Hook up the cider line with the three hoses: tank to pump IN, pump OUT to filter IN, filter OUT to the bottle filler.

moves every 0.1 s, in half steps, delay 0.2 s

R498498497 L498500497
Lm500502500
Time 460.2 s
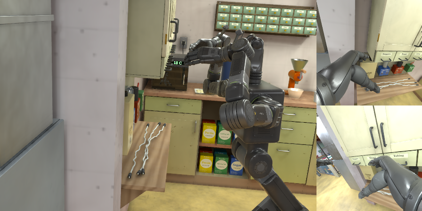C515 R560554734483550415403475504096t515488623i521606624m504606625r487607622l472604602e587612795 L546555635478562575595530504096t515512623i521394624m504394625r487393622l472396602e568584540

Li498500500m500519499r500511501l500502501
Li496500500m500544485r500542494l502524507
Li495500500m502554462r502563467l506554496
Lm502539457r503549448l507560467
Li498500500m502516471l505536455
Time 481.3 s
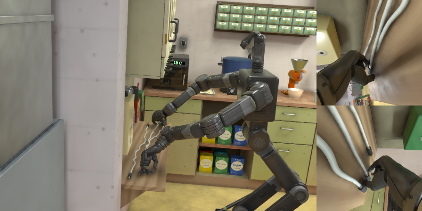C515 R511699866518573565404500527016t515525624i515568625m506544574r490540566l479539559e584619859 L498699669504573432600500506015t515475624i516433625m506456575r490460566l479461560e569629650

Ri499500500
Rt500502500i499499500 Lt500498500i500501500
Rt500505500i499496500 Lt500494500i500504500
Ri500495500 L499496498
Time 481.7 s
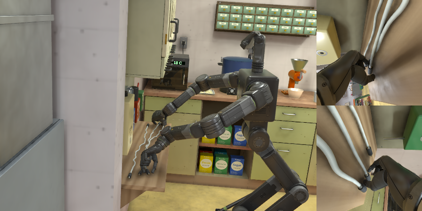C515 R511699866518573565404500527016t515525624i515568625m506544574r490540566l479539559e584619859 L498699669504573432600500506015t515475624i515432625m506456575r490460566l479461560e569629650

R504498500t500505500i500495500 Lt500495500i500504500
Rt501504500i501495500 L497496499t500495500i500504500
Rt501505500i501495500 L497498499t500496500i500504500
R502500499t500505500i500494500 L497498499t500497499
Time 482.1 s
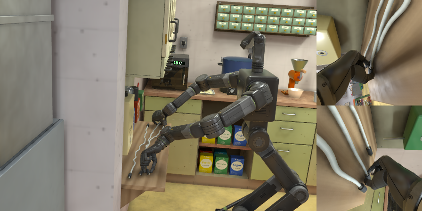C515 R511699866518573565404500527008t515531624i515563626m506544574r490540566l479539559e584619859 L497699668504573432600500506007t515468625i515436625m506457574r490460566l479461560e569629650

Rt501508497i501491497m500500499 Lt502485495i503515495m500500498r500499498l500500498
Rt502520492i504480491m500500497r500500497l500500498 Lt503474489i505525489m500500497r500500497
R503500501t504530486i506470485l501500497 L500498500t504469486i506529486m500500497l501500497
R502496499502500499500t504530486i506470485m500500497r500500497 L500496500t504470486m500500497r500500497
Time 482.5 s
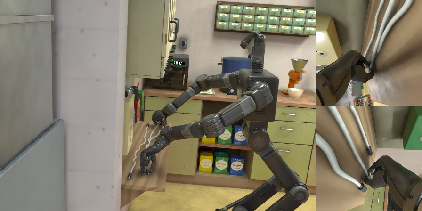C515 R511699866518573566404500527005t515533624i515561626m506544574r490540566l479539559e584619859 L497698668504573432600500506004t515466624i516439625m506456573r490460565l479461558e569629651

R502484499m500500497r500500497l501501497 L500488500t504469486i506529486m500500497r500500497l501499498
R501470497504498500500t503524490i505475489m500500497r500500497 L502480499m500500497r500500497l500500498
R502452496506498499500t502516495i503483494m500500497r500500497l500500498e500474507 L501472497m500500497r500500497l500500498
R503442494508498498500t501512496i502486495m500500497r500500497l500500498e498468508 L498468497
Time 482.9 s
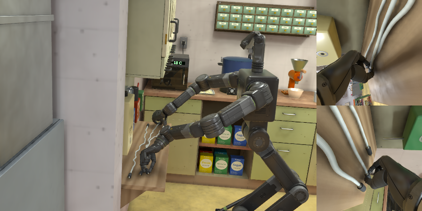C515 R511697866519573566404500527003t515534624i516560625m506544570r491540561l479540555e584618860 L496697668504573432600500506003t515465624i515439625m506456570r491460561l479460556e569629650

R507432492511498498500m500500497l500500498e502466511 L491466496499502505500m500500497r500499497l500499498
R512428489511498498500t501513496m500500497r499501498l500501498e504472511 L485470497497506511500
R515424487511498496500e503468510 L480472498496508516500m500500497r499499498l500499498
R519428485510500497500m500501497r500501499l500501499 L478476499497510518500
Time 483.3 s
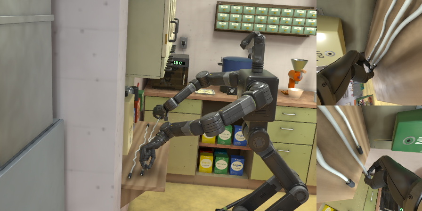C515 R512686864518568571403499525004t515533624i515561625m507544566r491540558l479540553e584613862 L495692668502573431600503505003t515465624i516439625m507456566r491459558l479460553e569627649

R529448483508502498500 L476484498498514520500
R541470483506504499500t502516495i503485495r500501499l500501499 L471492498500516523500m500499498r500498499l500499499
R552492486503506498500 L468502497501516525500
R558506488502508499500t501514496i502487496r499501499 L467504498502514527500e504508500
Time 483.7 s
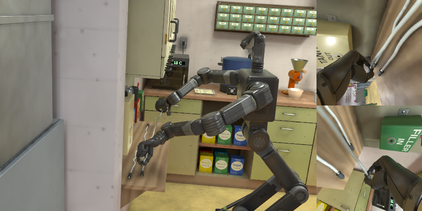C515 R517674861519563575403500525005t515533624i516560625m507545563r490541557l478541552e586607864 L489688668487571430599515497003t515465624i516439625m507456564r490459557l478459552e569625647

R550510490500508500500i501486495r499502499 L473506497501512522500e503506501
R534508492500506500500 L481504499500510516500
R519502496 L492502498501506509500
hold
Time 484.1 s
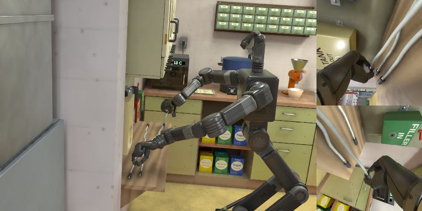C515 R527674859522563575404499529005t515533624i515561625m507545562r490543556l478542551e589608866 L482689668469567433594531488004t515466624i516439625m507455562r490457556l478458551e570627647

R504498500
hold
hold
hold
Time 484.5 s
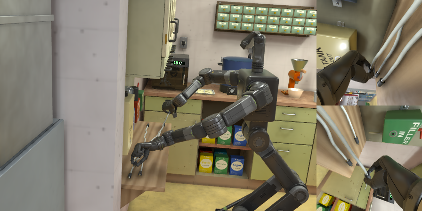C515 R528675859523563574405500530005t515533624i516560625m507545562r490543556l478542551e589608867 L481689668466567433593534486004t515466624i516439625m507455562r490457556l478458551e571628647

R501508502498500501500 L499500498
R501522502497502502500 L498504497502500499500
R502540503492502502500e498512497 L497510495
R502550503489500504500 L495512491503500498500
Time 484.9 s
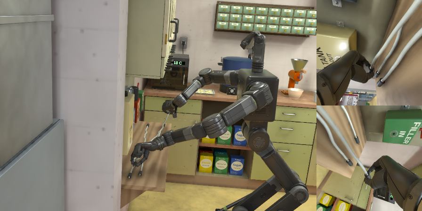C515 R528676859523563574405500530005t515533624i516560625m507545562r489543556l478542551e589609867 L481689668466567433593533486004t515466624i516439625m507455562r490457556l478458551e571628647

R505558504489500504500t502516495i503485495 L495514491503500498500
R504558502489500504500t502519493i503482493 L495514491503500498500
R499554503489500504500t502522491i504479491 L498514492501498495500
R495546503490498503500t502519493i503482493 L503514494501498490500
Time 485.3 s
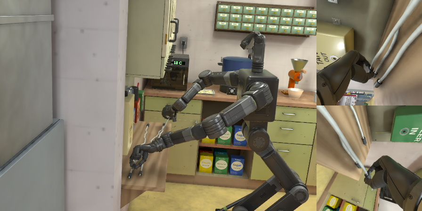C515 R529687859523569569405500531005t515533624i516560625m507545562r489543556l478542551e590612866 L480692666467568435594532486004t515466624i516439625m507455562r490457556l478458551e571629647

R489532504494496501500t502521492i503478491 L510512494500496484500
R482520505497494502500t502524490i503475489 L517510497499494478500
R475510505498492501500t503527489i505473488 L522508499498494476500
R473506506500492500500t502520492i504480492e488498491 L527508498498492476500
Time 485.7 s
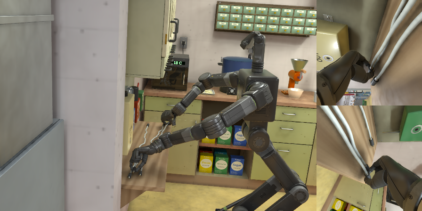C515 R527696860521573566404500530004t515534624i515560625m507545562r489543556l478542551e590616865 L481696665474571434596524489004t515466624i516439625m507455562r490457556l478458551e570629648

R469504506500492500500t501514496i501487496 L531506498499492478500
R470506508500492500500t502517494i502484494 L531504498500492479500
R472504507500492500500t503521492i503481492 L527502498499492482500
R478504506499494498500t502518494i503485494 L522500499499494487500t504476491i504523491
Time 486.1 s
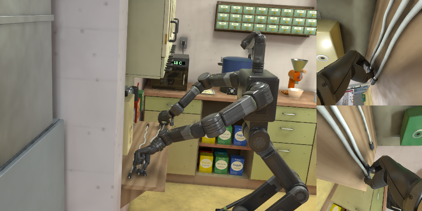C515 R521697861517573566403500525005t515533624i516560625m507545562r489543556l478542551e588616864 L487698665489573433599508493004t514465624i516439625m507455562r490457556l478458551e569628649

R487506505497496499500t500506499i500495499 L514500501t501492498i501508498
Rt499500500i499501500 Lt500501500i500499500
R501504502t500499500i499502500 Lt500501500i500499500
Rt500499500i500503500 Lt500501500i500498500
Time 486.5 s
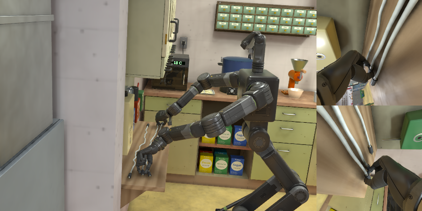C515 R516698862514573566402500521006t515531625i516560625m507545562r489543556l478542551e587617863 L491698665497573432600501497005t514467624i515439625m507455562r490457556l478458551e569627648

Rt500499499i500503500 Lt500502500i500498500
R502494499t500495499i500506500m500500502r500499501l500499501 L503494501t501507500i500495500m500500502r500501501l500501501
R502482496t500495500r500499502 L503484501i500495500m500503504r500501502e495486499
R500470496m500499507r500498506l501498505 L504472502i500497500m500502507r500502506l501502505
